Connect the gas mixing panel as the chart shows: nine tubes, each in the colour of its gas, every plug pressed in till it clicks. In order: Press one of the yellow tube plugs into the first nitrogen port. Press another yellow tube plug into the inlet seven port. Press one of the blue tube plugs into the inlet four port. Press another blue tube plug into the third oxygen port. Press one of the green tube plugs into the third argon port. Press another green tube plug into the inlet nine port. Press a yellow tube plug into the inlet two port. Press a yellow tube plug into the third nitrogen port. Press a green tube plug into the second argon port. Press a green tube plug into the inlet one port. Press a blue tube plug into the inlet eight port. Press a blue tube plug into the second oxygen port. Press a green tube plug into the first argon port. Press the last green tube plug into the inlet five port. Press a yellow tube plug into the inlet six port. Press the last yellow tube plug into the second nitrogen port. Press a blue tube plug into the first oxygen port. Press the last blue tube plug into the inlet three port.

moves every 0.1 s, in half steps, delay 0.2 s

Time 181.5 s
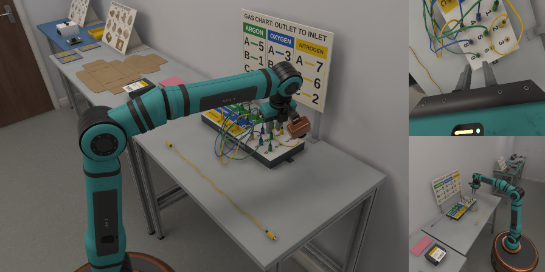C535 R545674494493597522594499535026

R475506337445486477500
R473512339444486475500
R473518341444488473500
R473522343446488473500
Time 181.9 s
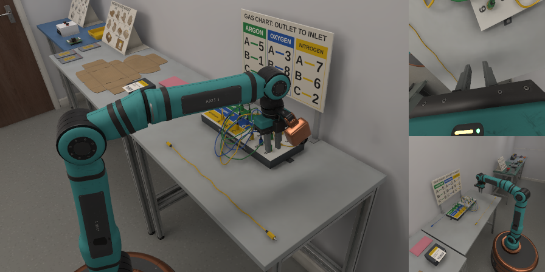C535 R541675468505599490591500542026

R475528343446488473500
R475532345448486471500
R473536345448486471500
R473536347448486469500
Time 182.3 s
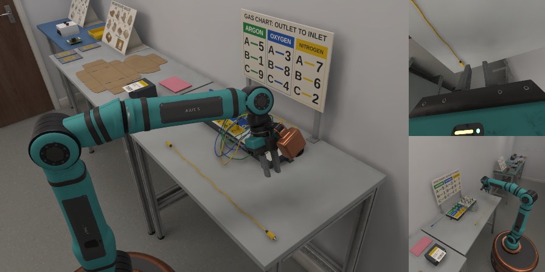C535 R537679442521590463588500548026

R476546365450488471500
R480560395454488473500
R486568433465490476500
R490564467473492482500
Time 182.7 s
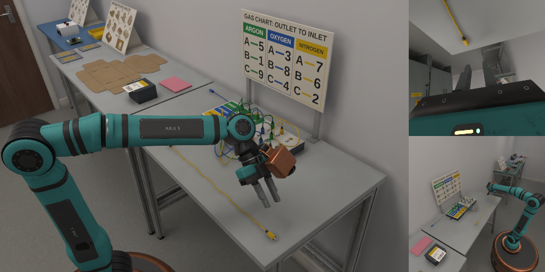C535 R533685418538572441584500554026

R495548486483494489500
hold
hold
R496502500500500498500
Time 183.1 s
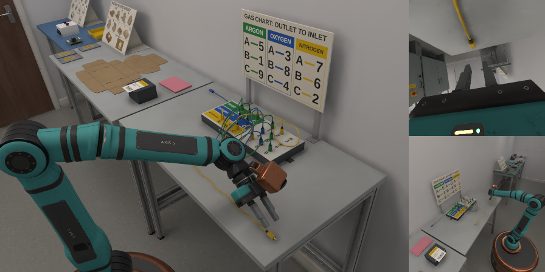C535 R532695412547558434582500558026

R496500500
hold
hold
R498516498
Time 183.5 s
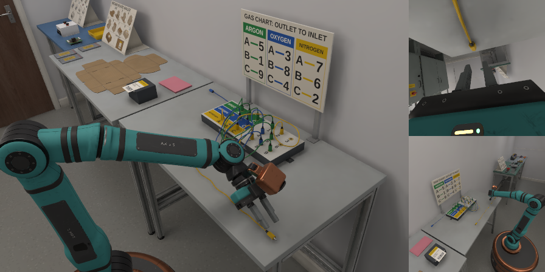C535 R532696412547557433582500558026

R498534498
R498548498
R498550500
R498542500
R498532500
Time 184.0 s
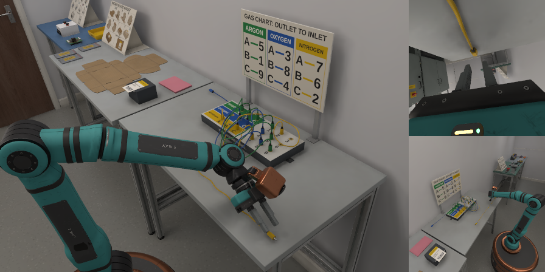C535 R531701411547558433582500558026

R498518500
hold
hold
R498498500500500500474
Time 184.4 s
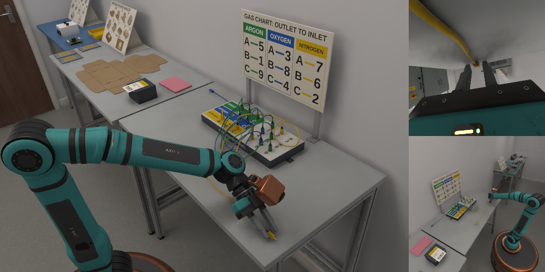C535 R532707411547557433582500558026

hold
hold
hold
hold
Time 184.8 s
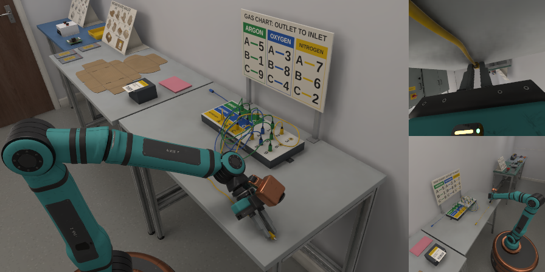C535 R532707411547558433582500558013

hold
R498468498502502502500
R498436500506502506500
R501406510513504509500
R503396526519504513500
R514404561529508518500
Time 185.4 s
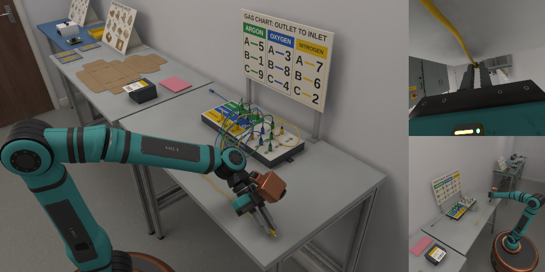C535 R532701411546560434582500557013

R524418599537510524500
R531432626544512528500
R536440642548512529500
R534446646552512531500
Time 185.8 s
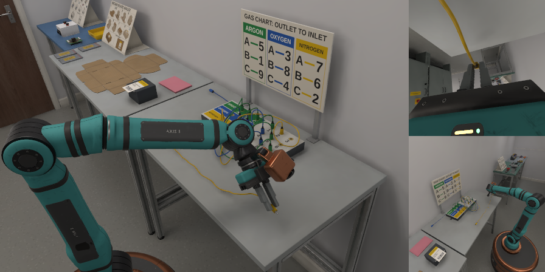C535 R534686422536574443585500553013

R535450650554512531500
R535458652554512529500
R537464654554512529500
R537472656556514527500
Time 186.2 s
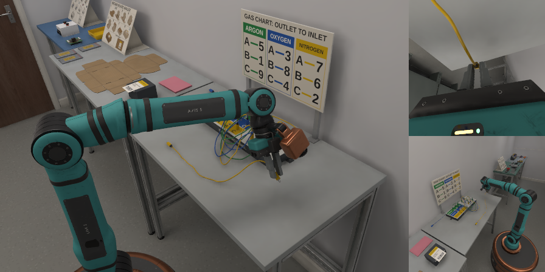C535 R541677446518592465588500547013

R537480658558514527500
R537488658559514525500
R537494658559514525500
R537500660559514525500
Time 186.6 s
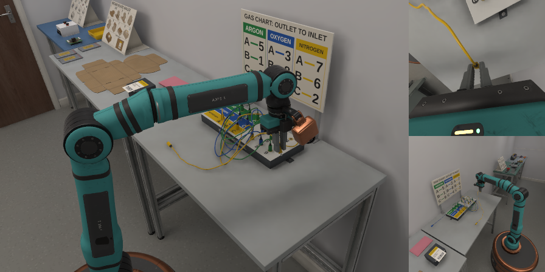C535 R547673472502600495592500540013

R537508658559514523500
R534526648559514521500
R529546631557514519500
R519568591547512515500
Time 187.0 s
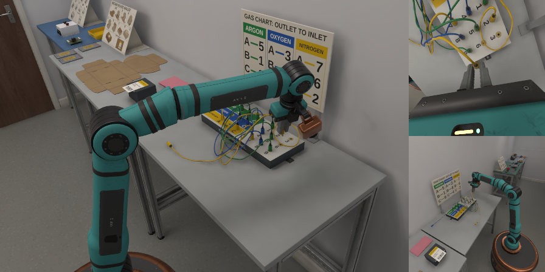C535 R554674498490596528594500533013

R509582552535510510500
R501580520522506507500
R498566504514504503500
R498542500
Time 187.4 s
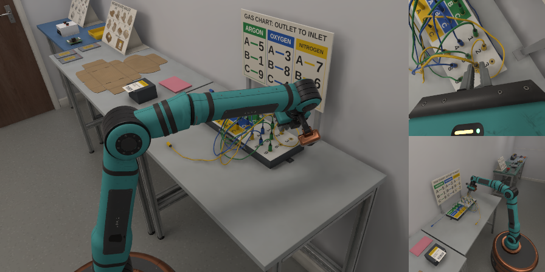C535 R557685512485584552596500528013

hold
hold
hold
R498498500
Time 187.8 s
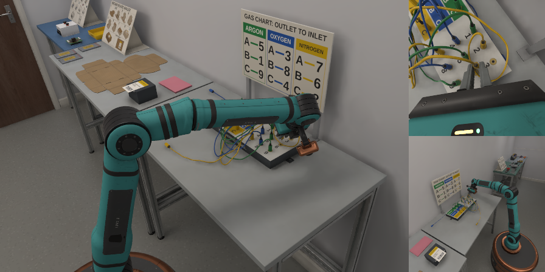C535 R557692513485582556596500526013

hold
R498500496
R493506490
R491508484
R489506481
R489506481
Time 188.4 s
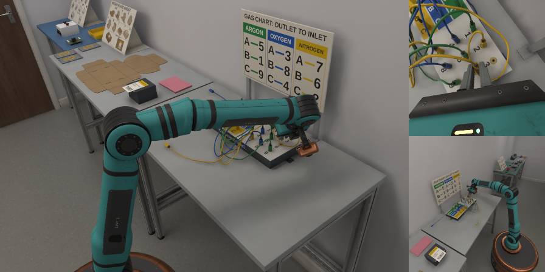C535 R557693512485582555596500526013

R491510488
R494514494
R498518498
R498520500
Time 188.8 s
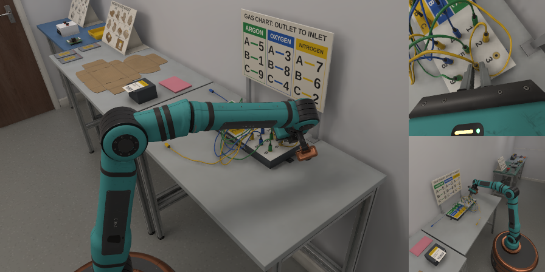C535 R556694509485582556596500526013

R498522500500500500500
R498522500
hold
hold
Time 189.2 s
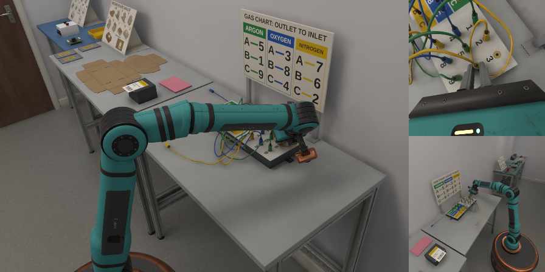C535 R556696509485581557596499526013

R498504500
R498496500
R498490500
hold
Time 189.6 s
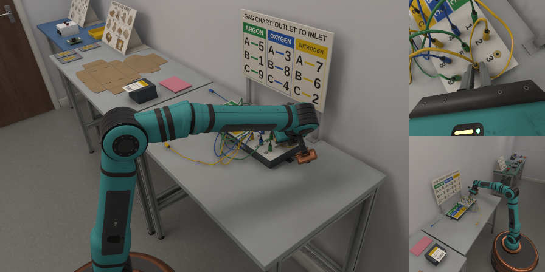C535 R556697509485581557596500526013

hold
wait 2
R498486498
R498478498
R498474498
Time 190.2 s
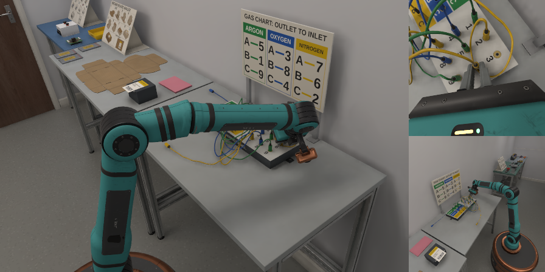C535 R556696509485582555596500526013

R498478500
R498486500
hold
hold
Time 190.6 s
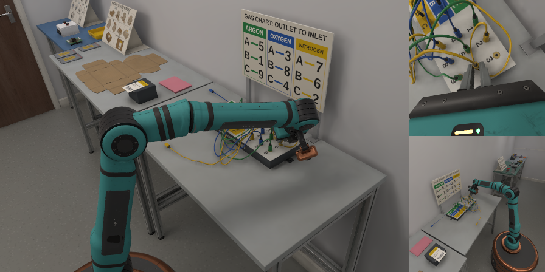C535 R556693509485582556596500526013

hold
R498504500
R498510498
R492510494
R483504487
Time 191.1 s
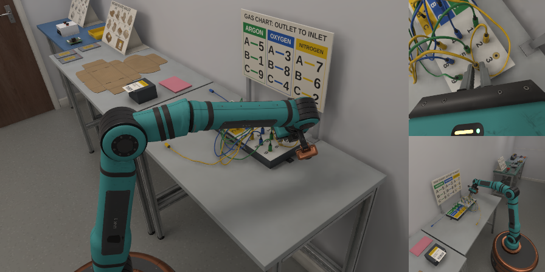C535 R556692509485582556596500526013

R477498483
R479498483
R492494496
R504490508
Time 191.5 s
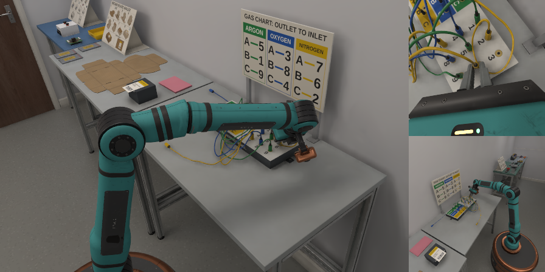C535 R554694507485581556596500526013

R513490517
R515490519
R511492513
hold
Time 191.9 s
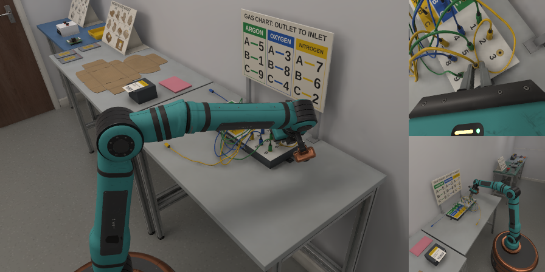C535 R554693508485582556596500526013

R500496502
hold
hold
R491498490
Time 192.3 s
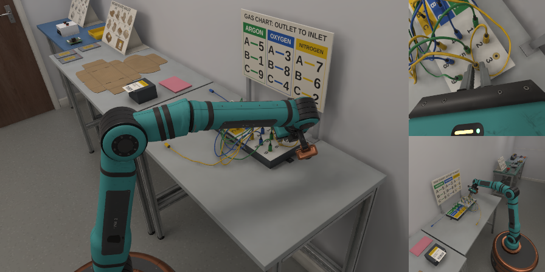C535 R556693509485582556596500526013

R485500483
R485504481
R487508487
R496510494
R500506502
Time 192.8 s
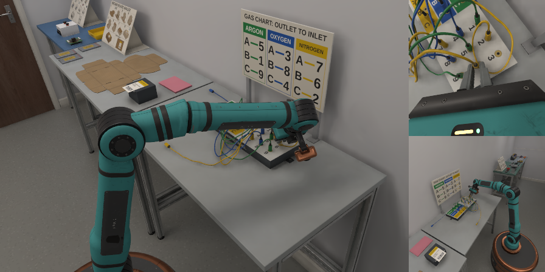C535 R554693507485581556596500526013

R508500508
R517498515
R523496517
R525498519
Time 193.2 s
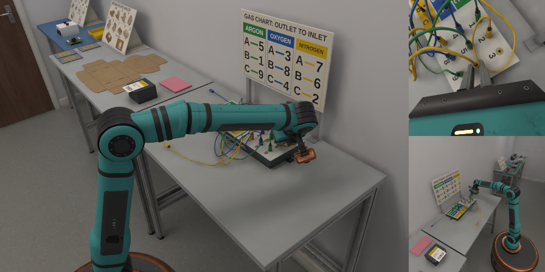C535 R555695507485582556596500526013

R525496519
R523498521
R523498521
R519496519
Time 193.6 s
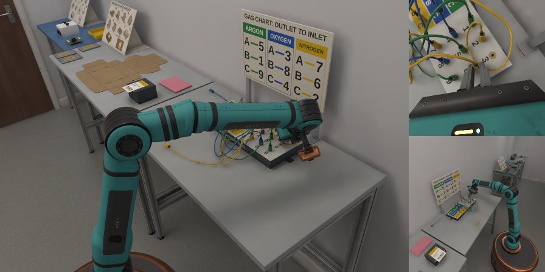C535 R559694510485582556596500526013

R513496511
hold
R500496502
hold
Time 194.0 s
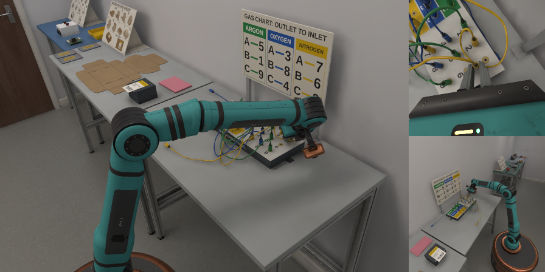C535 R563695513485582556596500527013

hold
hold
R490498497
R484498493
R477496489
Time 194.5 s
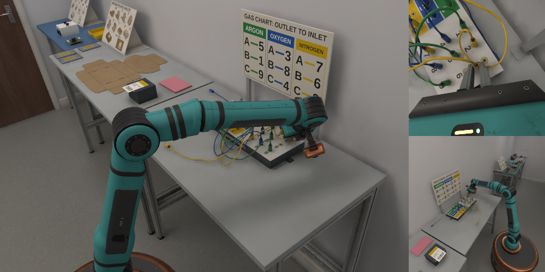C535 R563694513485582556596500526013

R475496487
R475498487
R475496489
R475496489
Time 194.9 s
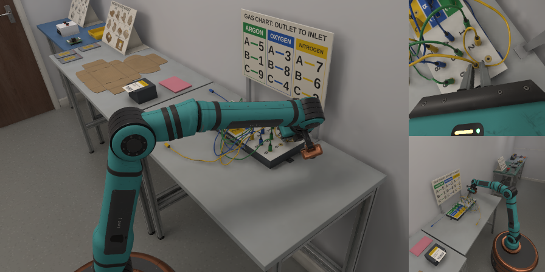C535 R560694511485582556596500526013

R477496491
R484496495
hold
hold
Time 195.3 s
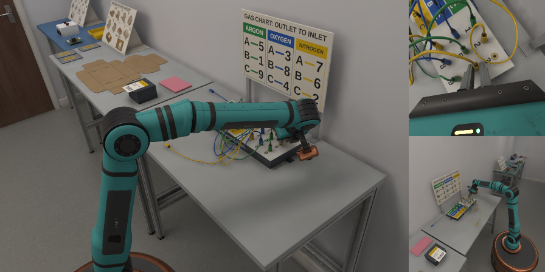C535 R557694510485582556596500526013

hold
R498504498
R498512496
R498518498
R498518500
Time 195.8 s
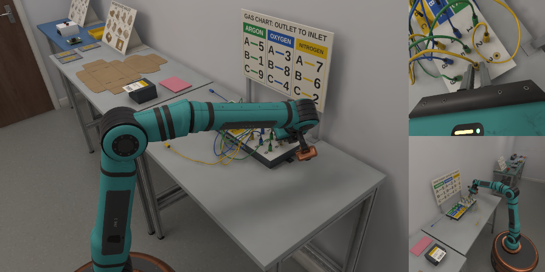C535 R556694509485582556596500526013

R498520500
R498522500
hold
hold
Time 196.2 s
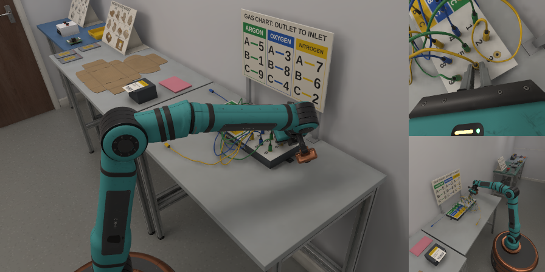C535 R556696509485581557596499526013

hold
R498502500
R498494500
hold
hold
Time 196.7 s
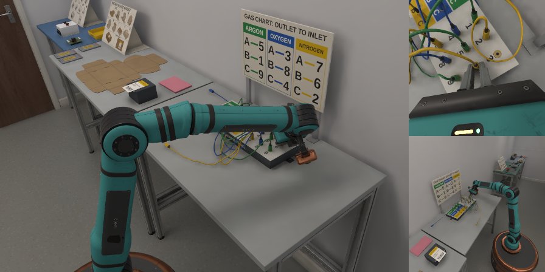C535 R556697509485581557596500526013

hold
R498494500500500500513
hold
hold
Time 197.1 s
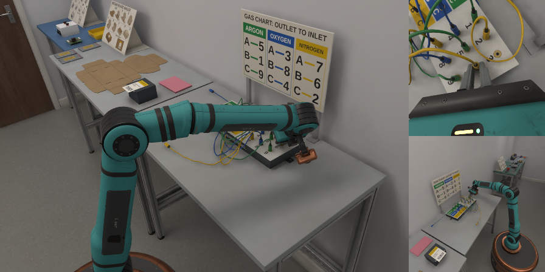C535 R556697509485582556596500527013

hold
R496480500498498498500
R496452500496490498500
R494420500492480496500
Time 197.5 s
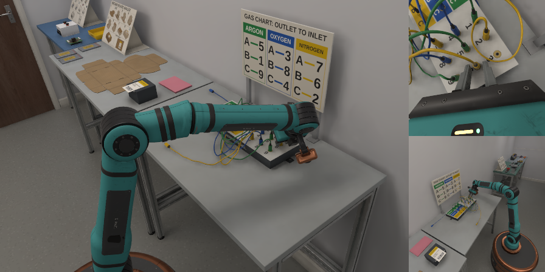C535 R556697509484582556596500527026

R492398500488470495500
R474400503483456491500
R448416509477440487500
R421442515473426482500
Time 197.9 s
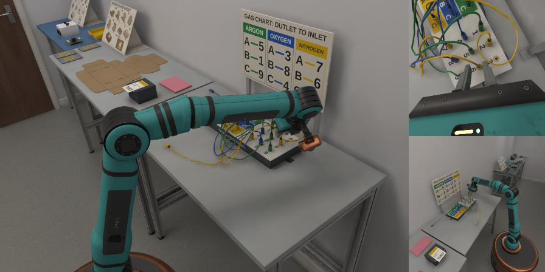C535 R555684509480585549593500538026

R403464520471418476500
R393480520472414472500
R391488520474412469500
R391492520480412465500
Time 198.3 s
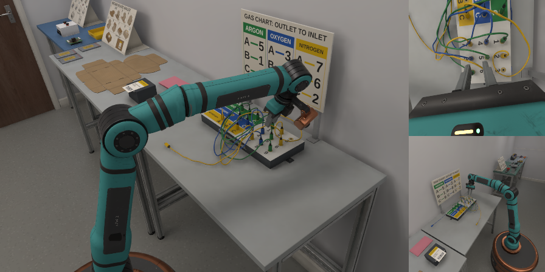C535 R543675512475593526569499572026

R391494522484412463500
R389494522490412463500
R389496522494412460500
R391500522500412460500
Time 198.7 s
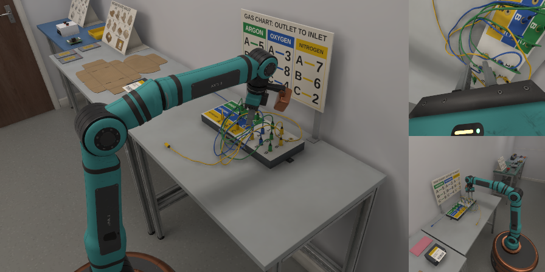C535 R525674515487599504525499597026

R389502522506412460500
R389504524512412463500
R387506524516414465500
R389510524522414467500
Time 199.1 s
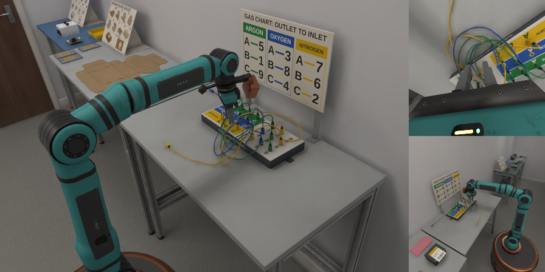C535 R507675520509600502474500596026

R387512522526414468500
R385516523530412472500
R385518523533412476500
R385520523537412480500
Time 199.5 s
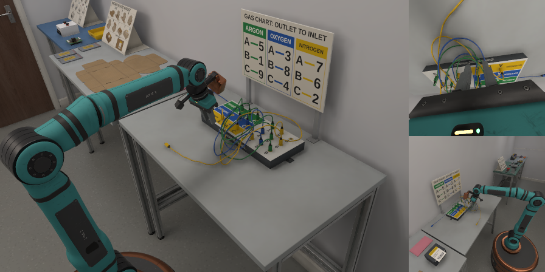C535 R488677524522595521430500571026

R385522521539414486500
R383522521542414492500
R383522521542414496500
R385524521542412502500
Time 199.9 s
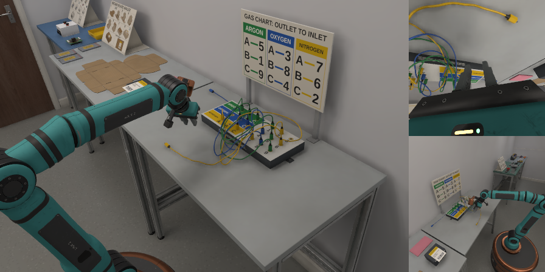C535 R469680528515586549404501528026

R387526518542412506500
R405534515541416512500
R432548510537420514500
R462556506529434516500
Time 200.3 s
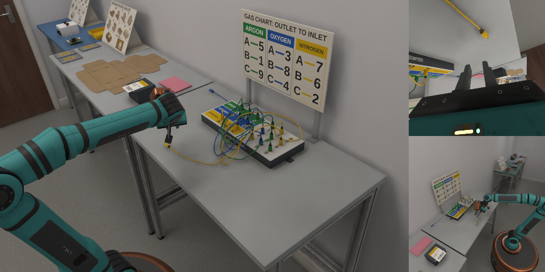C535 R450685531485573567402501478026

R482552501521450515500
R494534500515468511500
R498516498
hold
